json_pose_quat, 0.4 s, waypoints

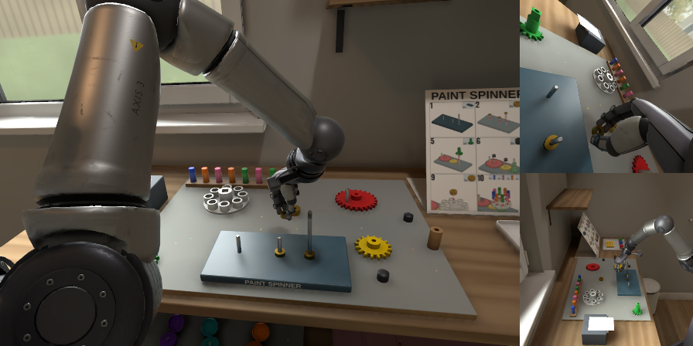R 353 -434 96, 0 0 -100, 99 14 0, 12, tips 14 26 105, 20 50 105, 5 51 105, -8 36 48. Base. Camera -146 -245 435, 87 -25 -43, -30 -95 -6
{"arm": {"position": [0.353, -0.434, 0.096], "rotation": [0.003, 0.656, 0.755, -0.001], "gripper": 0.012, "thumb": [0.014, 0.026, 0.105], "index": [0.020, 0.050, 0.105], "middle": [0.005, 0.051, 0.105], "ring": [-0.008, 0.036, 0.048]}, "base": [0.000, 0.000, 0.000]}

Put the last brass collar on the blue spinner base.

{"arm": {"position": [0.349, -0.343, 0.099], "rotation": [0.000, 0.655, 0.755, 0.000], "gripper": 0.000, "thumb": [0.014, 0.034, 0.103], "index": [0.019, 0.046, 0.104], "middle": [0.005, 0.046, 0.104], "ring": [-0.008, 0.035, 0.048]}}
